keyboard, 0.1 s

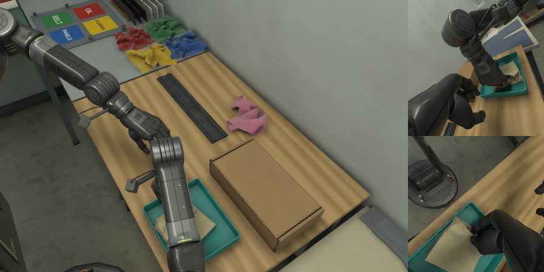R -83 784 413, 37 84 -40, -57 54 62, 0, tips 17 47 122, 23 56 126, 4 51 124, -13 48 122, -27 49 109. L -144 702 544, 22 97 -12, -85 25 47, 34, tips 15 -22 124, 21 -71 126, 4 -72 125, -13 -72 122, -27 -73 109. Base. Camera 841, 0 76 65, 100 0 0

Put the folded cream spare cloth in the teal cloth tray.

R> a1 f1 w1 l1
